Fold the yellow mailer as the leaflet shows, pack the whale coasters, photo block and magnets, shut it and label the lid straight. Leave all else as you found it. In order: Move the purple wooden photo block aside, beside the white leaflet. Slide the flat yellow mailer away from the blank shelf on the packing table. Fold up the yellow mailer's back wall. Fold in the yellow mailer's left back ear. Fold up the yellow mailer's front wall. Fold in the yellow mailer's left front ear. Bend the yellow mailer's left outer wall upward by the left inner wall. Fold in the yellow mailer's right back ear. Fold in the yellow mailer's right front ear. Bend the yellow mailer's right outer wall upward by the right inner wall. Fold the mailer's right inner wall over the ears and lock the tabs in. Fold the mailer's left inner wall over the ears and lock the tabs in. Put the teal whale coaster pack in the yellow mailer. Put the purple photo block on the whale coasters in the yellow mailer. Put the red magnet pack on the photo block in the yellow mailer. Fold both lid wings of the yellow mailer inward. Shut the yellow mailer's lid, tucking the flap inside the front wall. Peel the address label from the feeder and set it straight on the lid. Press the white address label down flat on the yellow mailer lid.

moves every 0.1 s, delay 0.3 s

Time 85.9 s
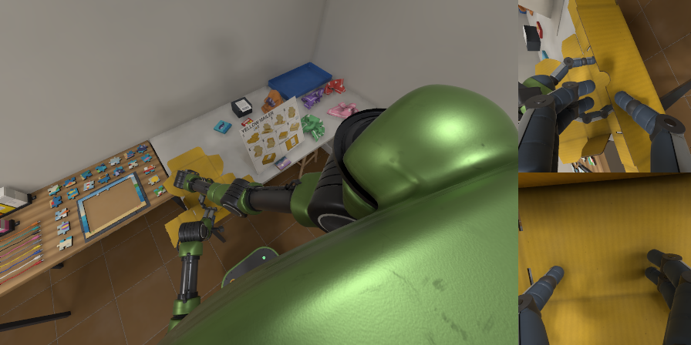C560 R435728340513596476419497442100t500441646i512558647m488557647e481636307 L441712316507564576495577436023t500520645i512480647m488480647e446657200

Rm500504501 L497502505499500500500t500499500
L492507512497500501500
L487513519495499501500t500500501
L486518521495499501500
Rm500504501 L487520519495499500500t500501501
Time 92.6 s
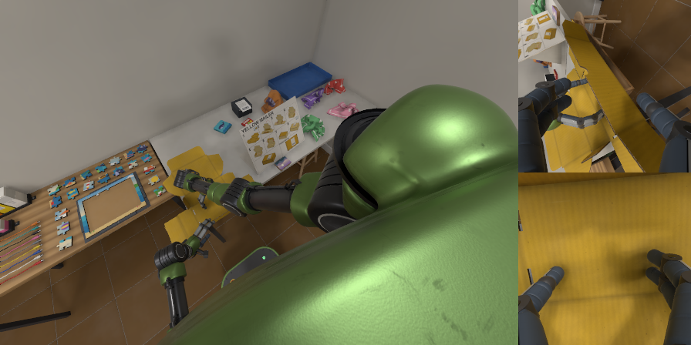C560 R435728340513596477419497442100t500441645i512558647m488558646e481636307 L437713297541556572472583451079t500549646i512452647m488452647e456654188

L483505491496520504500
L479506494495518504500
L475507499495515505500
L471505511496510504500
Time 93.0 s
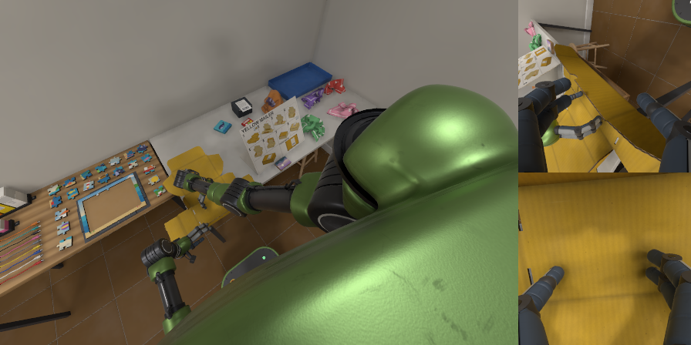C560 R435728340513596477419497442100t500441645i512558647m488558647e481636307 L432714293556561557456579458079t500549646i512452647m488452647e456656196

Rm500507500 L470501522
L474497533
L482495539
L494495542502500497500t500501500
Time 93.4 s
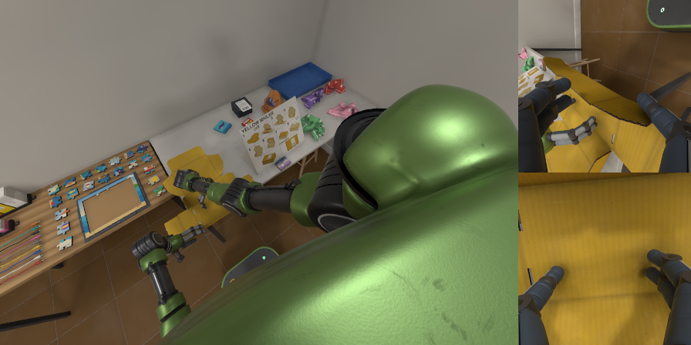C560 R435728340513596477419497442100t500441646i512558647m488558647e481636307 L424716293561566543446575462079t500549646i512452647m488452647e451657205

L505495541504500494500
L517496536506500492500
L527497529507500491500
Rm500508500 L535500518506499492500
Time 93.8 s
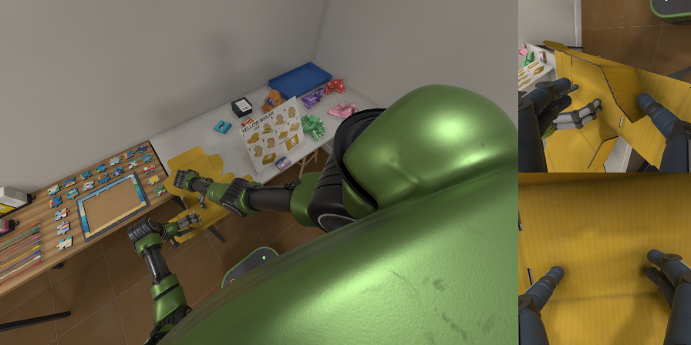C560 R435728340513596477419497442100t500441646i512558647m488558646e481636307 L419714306563565544447576463080t500549646i512452647m488452647e442657217

L539502507504499494500t500499500
L536504497t500498500
L530504492
L518504493
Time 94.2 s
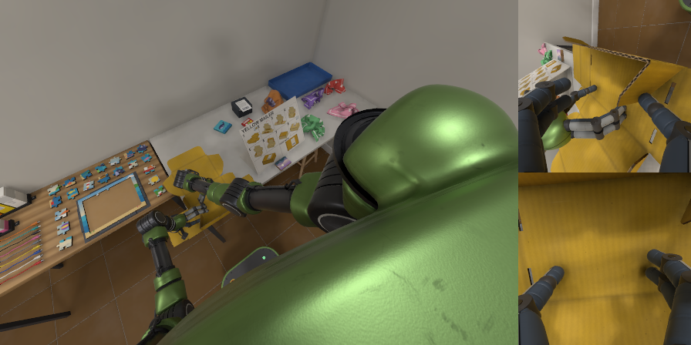C560 R435728340513596477419497442100t500441646i512558647m488558646e481636307 L429713315568555548455584469081t500550646i512452647m488452647e441657221

L508502497
hold
L498501502
L486500506
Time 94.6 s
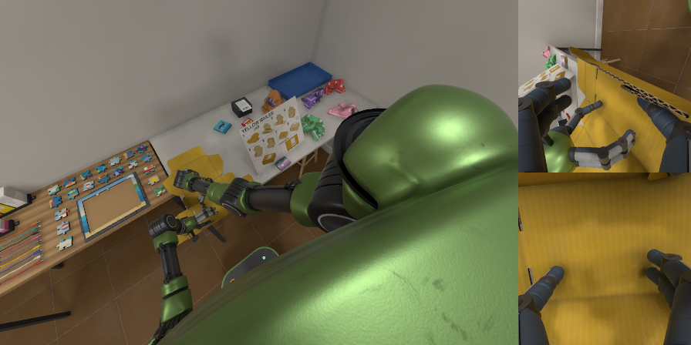C560 R435728340513596477419497442100t500441646i512558647m488558646e481636307 L438714313569553549456585470080t500549645i512452647m488452647e444658214

L472497511
L461497509498500501500
L457499501497500504500
L460502488494500508500t500501500
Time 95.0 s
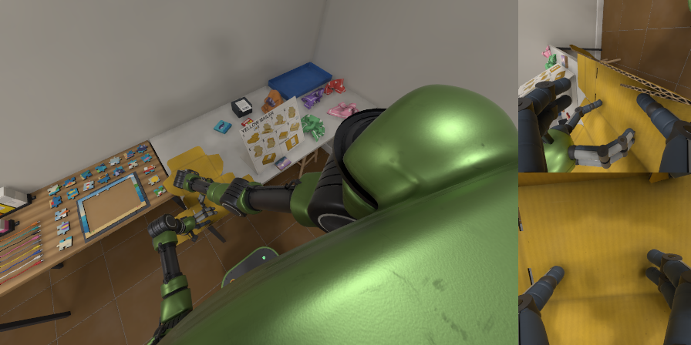C560 R435728340513596477419497442100t500441646i512558647m488558646e481636307 L436714313569553549456585470079t500548646i512452647m488452647e444657215

L466504479492500511500
L479504481493500509500
hold
hold
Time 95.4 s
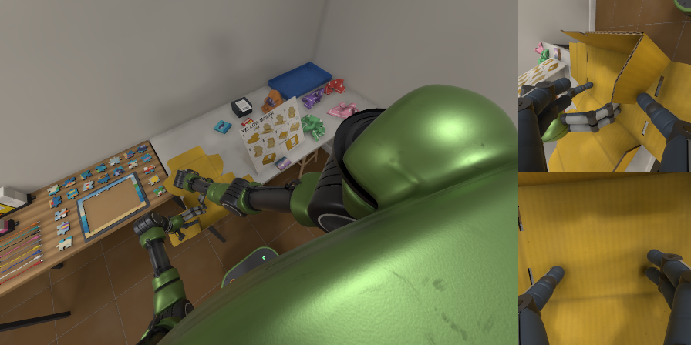C560 R435728340513596477419497442100t500441646i512558647m488558646e481636306 L422713312566559547451581466079t500549646i512452647m488452647e440657221

hold
L499501502
hold
L495502496501500499500t500493500i500507500m500507500
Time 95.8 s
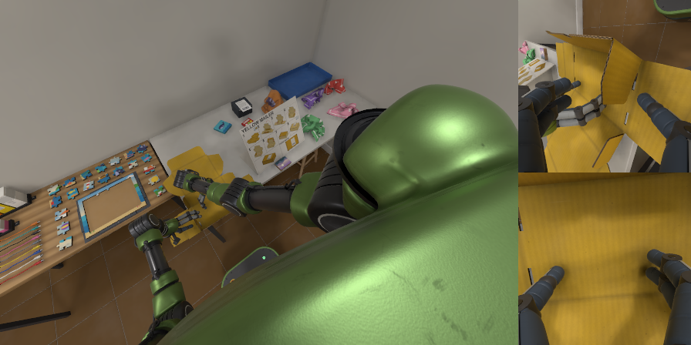C560 R435728340513596477419497442100t500441646i512558647m488558646e481636307 L418714308562565544447576463080t500549646i512452647m488452647e441657219

L488506481502500497500t500488500i500512500m500512500
Rt500497500 L481510466504500494500t500488500i500512500m500512500
L478512456505500493500t500499500i500501500m500501500
L479513452505500492500t500491499i500507499m500507499
Rt500497499 L481514450505500492500t500496500i500504500m500505500
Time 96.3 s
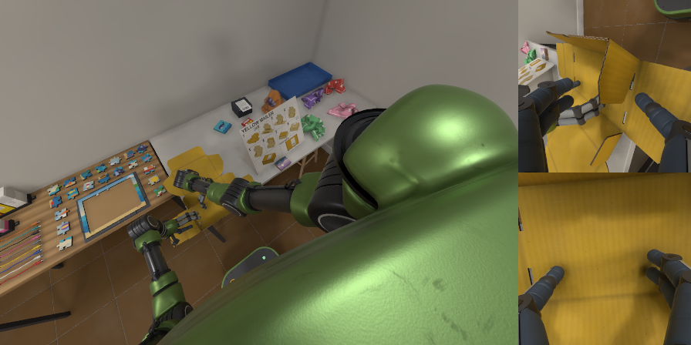C560 R435728340513596477419497442100t500441646i512558647m488558646e481636307 L417714306563564544447577464069t500544646i512457647m488457647e441657218

Rm500509501 L484517454505500492500t500490498i500508499m500508499
L484525467504500494500t500499500i500501500m500501500
L484528484503500495500i500501500m500500501
Rm500509500 L481522503m500499501
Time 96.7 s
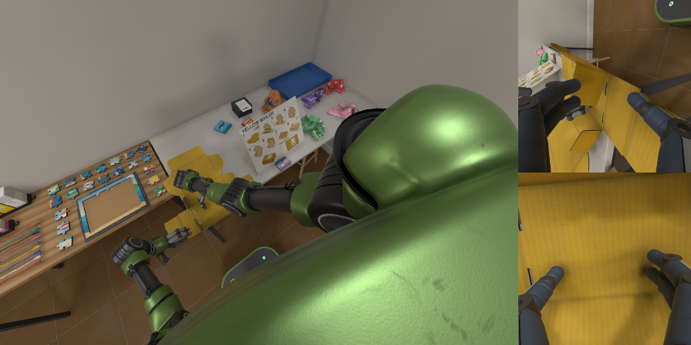C560 R435728340513596477419497442100t500441646i512558647m488558646e481636307 L410718289568555548455584469053t500535645i512465646m488465646e444658214

L480512516
L480504524500500500500
Rm500509499 L483494523
Rt500498500 L489480516
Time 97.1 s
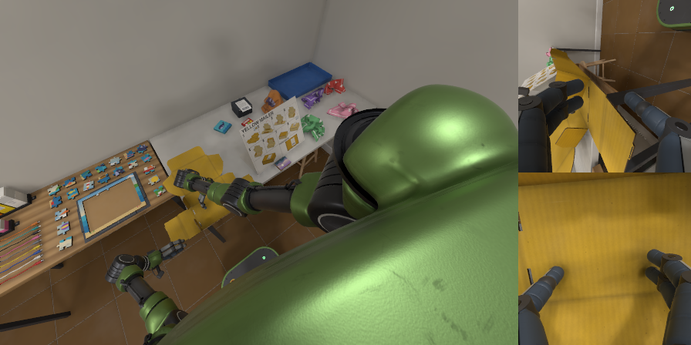C560 R435728340512596476419496442100t500441645i512558647m488558647e482636307 L404727281572547551461588473049t500533645i512467646m488467647e440657216

L497467509
Rt500498501 L503460507
L508459509
L512460512
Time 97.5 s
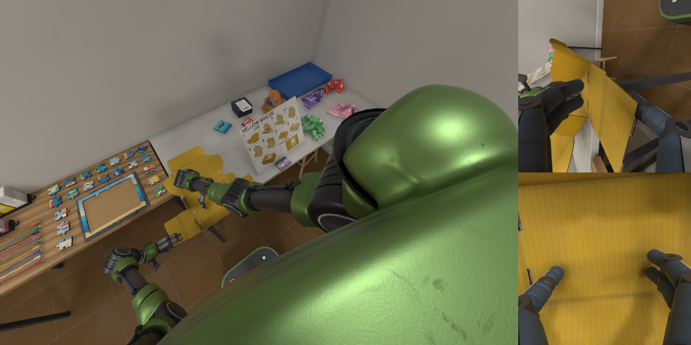C560 R435728340513596476419496442100t500441645i512558647m488558647e482636307 L398725287572547551462588473049t500534645i512467646m488467647e434656220

Rm500510500 L515463516
L518465519t500499500
L520469523
Rm500510499 L522473526
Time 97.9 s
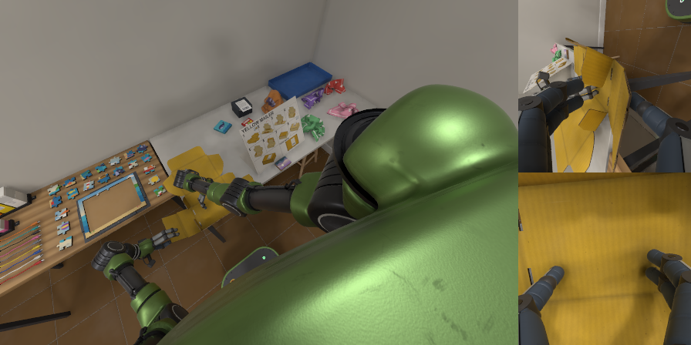C560 R435728340513596477419497442100t500441646i512558647m488558646e481636307 L400710290572547551461588473051t500535645i512467646m488467647e437657218

L523478528t500498500
L523484529
Rt500497500 L523488529
L522492528
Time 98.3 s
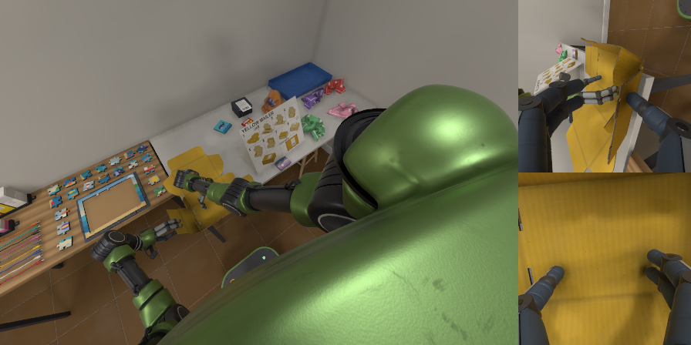C560 R435728340513596477419497442100t500441646i512558647m488558647e481636307 L408698297572548551461588473051t500535645i512467646m488467647e439657218

L519495524
L511498515
Rt500497499m500510500 L500501504
L484506493
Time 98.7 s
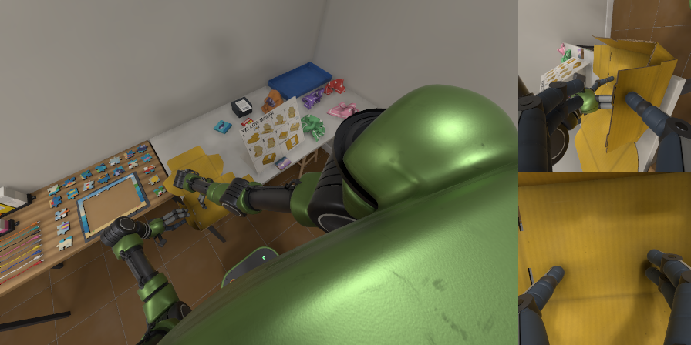C560 R435728340513596477419497442100t500441646i512558647m488558646e481636307 L416693307572547551461588473050t500534645i512467646m488467647e439657219

L472510485
L464512482
R505510496 L463515481
R505498496 L462520481
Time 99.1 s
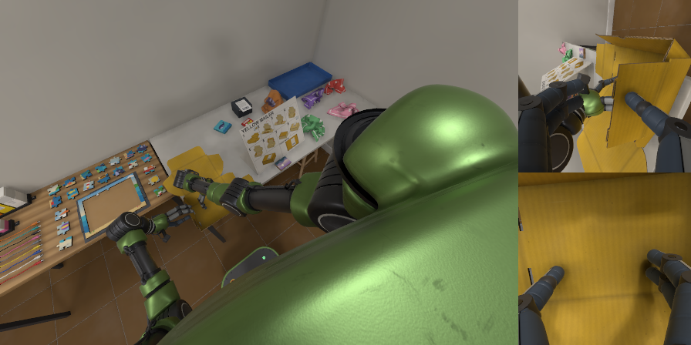C560 R435728340513596477419497442100t500441645i512558647m488558646e481636307 L417693309572547551461588473049t500533645i512467646m488467647e439657220

R505490496 L463526481
R503488496 L463527481t500501500
Rt500501500m500495500 L469523482
Rt500502501m500492501 L482514487
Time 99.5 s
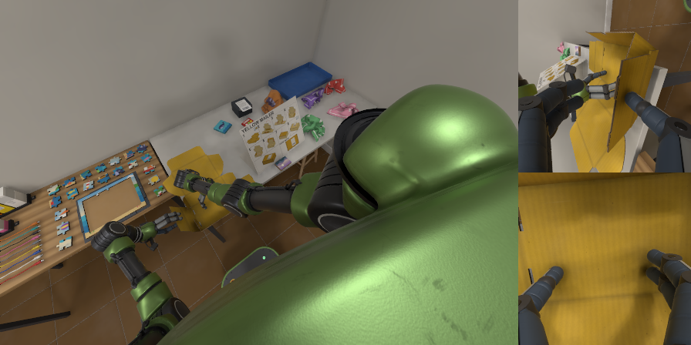C560 R436728340513596477418497442103t500439645i512558647m488562647e483637305 L405698302572547551462588473049t500533645i512467646m488467647e436656221

R503499499m500492500
Rm500495500
Rt500501500
hold
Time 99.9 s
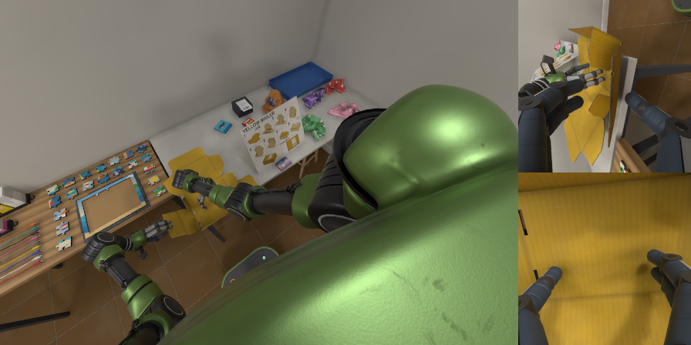C560 R438725338515596477418499442104t500439645i512558647m488563647e486639303 L394706295572546551462589474050t500534645i512467646m488467647e431655222

hold
hold
L502499498
L503499498
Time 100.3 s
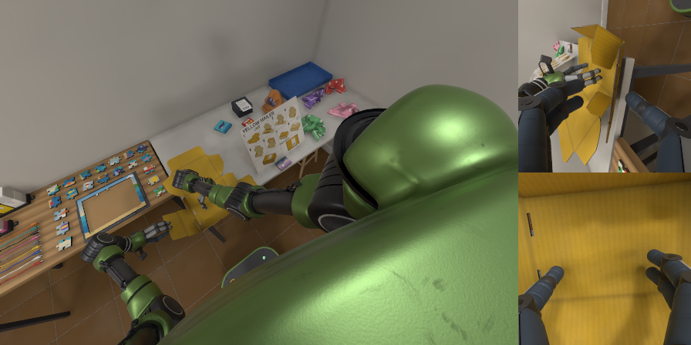C560 R438725338516596477418500442100t500441646i512558647m488558647e486639303 L394706295572547551462588473050t500534645i512467646m488467647e431655222

hold
L502499499
hold
hold
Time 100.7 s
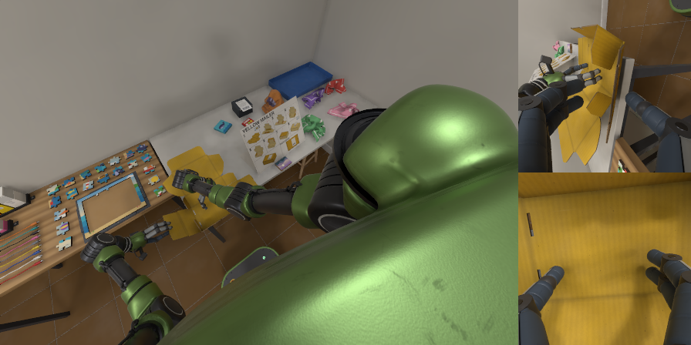C560 R438725338516596477418500442100t500441646i512558647m488558647e486639303 L394706295572547551462588473050t500534645i512467646m488467647e431656222

hold
R506491504499501505500t500506500i500494500m500493500 L493484499496500506500t500493500i500506500m500506499
R512483508498502510500t500502500i500499500m500498500 L488468500492500511500t500490500i500510500
R521481513497502516500t500510501i500492501m500492501 L497458509489500515500t500495500i500504500m500506500
R525484515497502519500t500505500i500495500m500495500 L515460519489500516500t500495500i500504500m500505500
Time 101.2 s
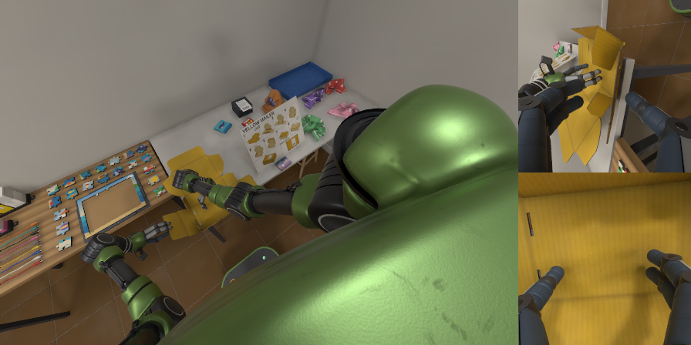C560 R438725338516596477418499442100t500441646i512558647m488558647e486639303 L394706294572547551461588473050t500534645i512468646m488467647e432656222

R527488517497502520500i500496500 L534475529490501515500i500503500m500504500
R526490517497503521500t500502499i500497499m500497499 L544490534491501512500i500501500m500501500
R525491518497503521500t500505500i500497500m500496500 L549503537493500510500t500493498i500505499m500504499
R525491518497503521500t500514499i500490500m500490500 L549507538494500509500t500498500i500501500m500501500
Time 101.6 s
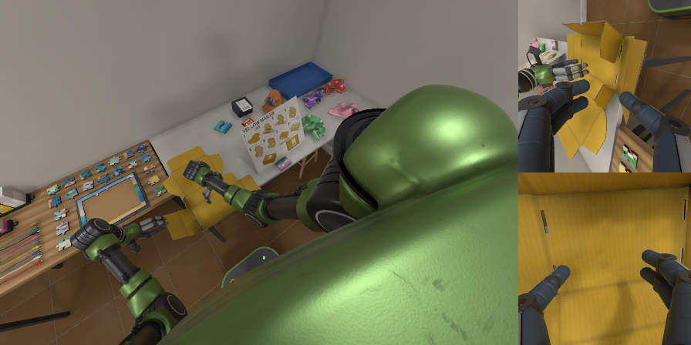C560 R444719343496596474419482445085t500449646i512551647m488551647e500647300 L394693298561566544446575462035t500526645i512474646m488474647e433656223

R526491521498502520500t500501500i500499500m500499500 L549511537494500509500t500495498i500504499m500504499
R527492525499500519500t500497500m500502500 L548514536494500509500t500503501i500499501m500501501
R528496533500497514500t500493500i500503500 L546522535493500510500
R526501541503493509500 L542529533493500510500
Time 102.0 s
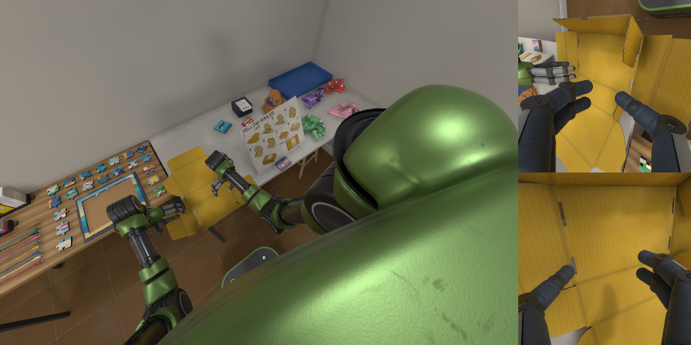C560 R452715349470591470425459449071t500457645i512546647m488544647e515653296 L410694312552577537437564456027t500521645i512478646m488476646e437656226

R513507545506489506500 L535536529494500509500
R499511545508485506500 L527542522495500507500
R486513542509483506500 L516546512497500505500
R481512537509484506500 L507547504
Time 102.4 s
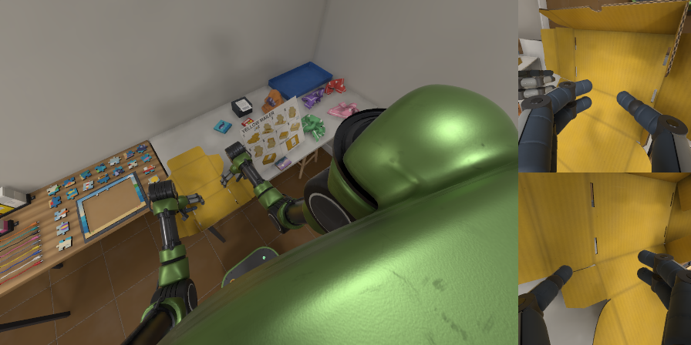C560 R460714362457585469435447445079t500451645i512548647m488548647e521654297 L426703324542586529430551451029t500524645i512477647m488477647e439655233

R485508524507489504500 L502540499
L500529498
R498500501 L500521499
L500517499
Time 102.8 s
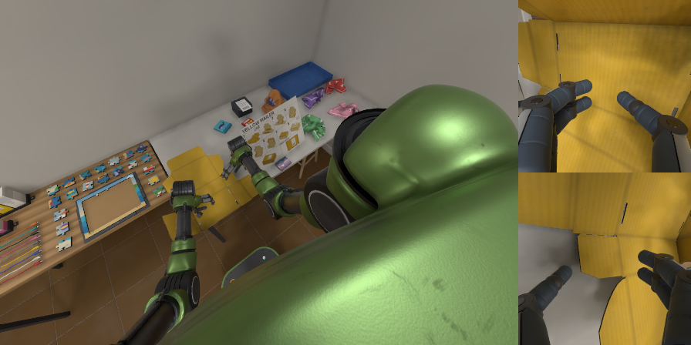C560 R456719377457585469452449429079t500451645i512548647m488548647e517650307 L432719328537589525427545449030t500524645i512477647m488477647e441653238

L500511499
hold
Lt500506503
Lt500508503
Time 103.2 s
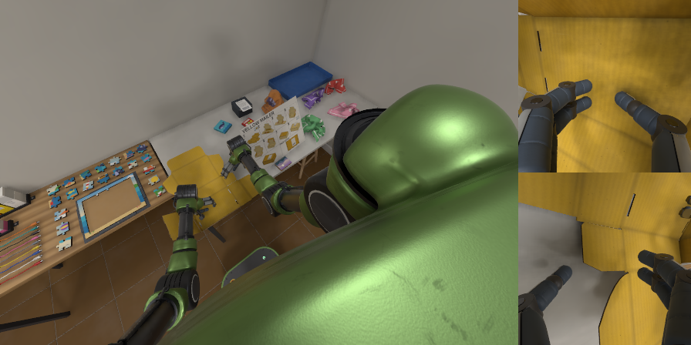C560 R455719379457585469454450426079t500451645i512548647m488548647e515649310 L431726329536589526427545449026t500520644i512477647m488477647e440653240

Lt500510504
R499499499499500501500 Lt500511504
R492500492496500506500 Lt500513505
R486500485492501511500 Lt500514505
R492495479489503513500 Lt500515505
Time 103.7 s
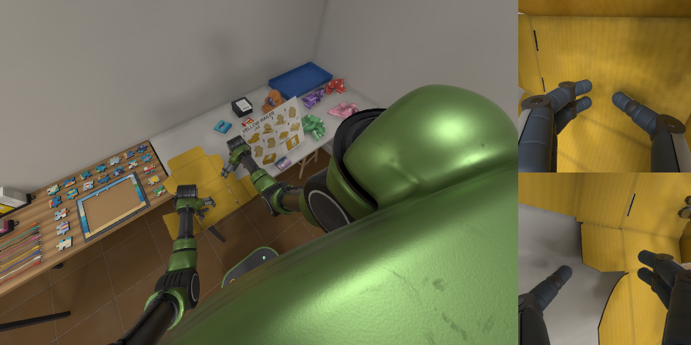C560 R455719379457585469454450426079t500451645i512548647m488548647e515649310 L431727329536590526427544448024t500518643i512477647m488477647e440653241

R502488476487505512500 Lt500515504
R508480473485508507500 Lt500516504
R507475471484511502500 Lt500517504
R498475469483513499500 Lt500518504
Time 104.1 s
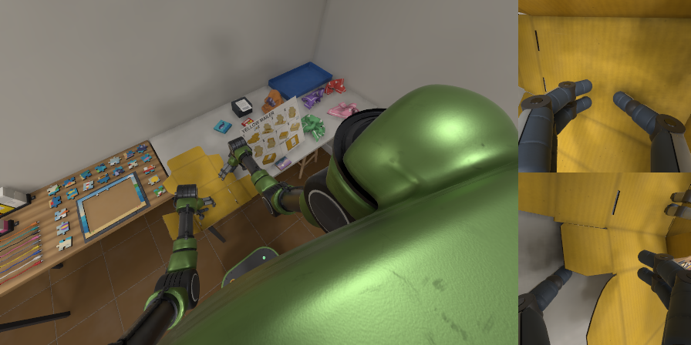C560 R451719375448577464459440431079t500451645i512548647m488548647e516650310 L431726329536590526427544448025t500519644i512477647m488477647e440652241

R489479469483512499500 Lt500518504
R478486471483509502500 Lt500519504
R470494474485506505500 Lt500520504
R465504480489504506500
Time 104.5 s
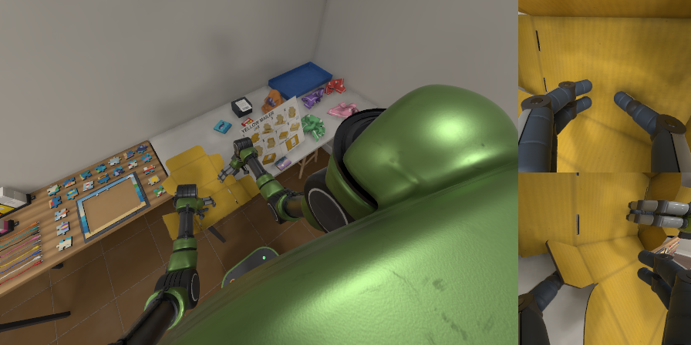C560 R453711364439567458455427449080t500450645i512548647m488548647e520652304 L431726329536590526427544448026t500520644i512477647m488477647e440652241

R463512487494502505500t500502501 Lt500521505
R468518495
R474519500 Lt500522504
R485513501t500501500
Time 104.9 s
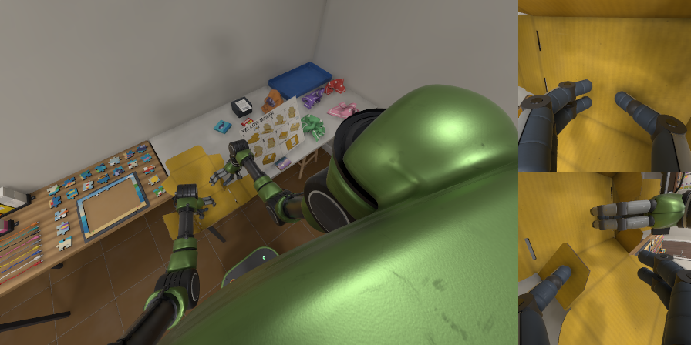C560 R443708355432556452454417468081t500450645i512548647m488548647e518652303 L431726330536590526427544448027t500521644i512477647m488477647e440652241

R493506501 Lt500523504
hold
R502499500t500499500 L501510498501500499500
R513489499 Lt500524503
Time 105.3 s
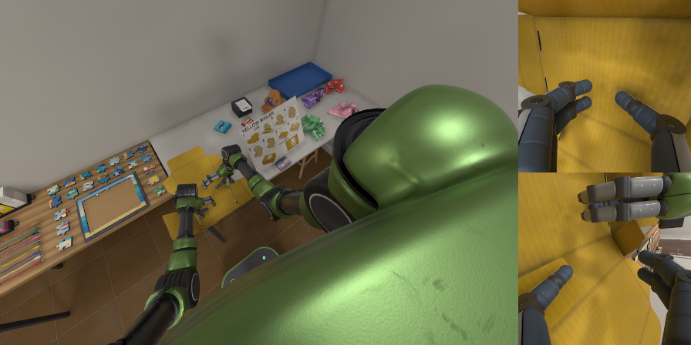C560 R433714354431553451456415470079t500452646i512548647m488548647e513650307 L431726330536590526427544448027t500521645i512477647m488477647e440652241

R525480500t500498499
R536478506502500497500 Lt500525503
R539484512504499495500
R535494518509496493500 L500510498t500526503
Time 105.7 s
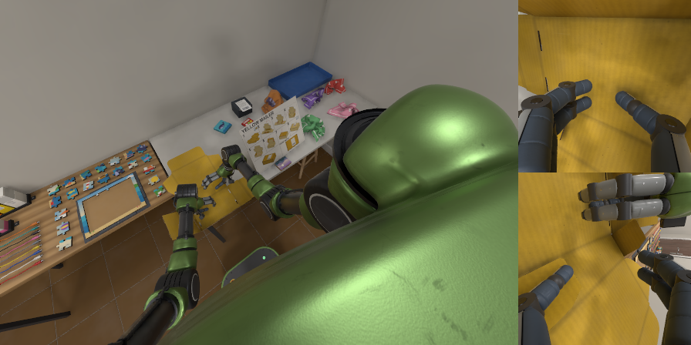C560 R434713354431553452456415470078t500452646i512548647m488548647e514650306 L431726330536590526427544449027t500522645i512477647m488477647e440652241

R528502519512494494500
R516505514510495496500
Lt500526503
hold
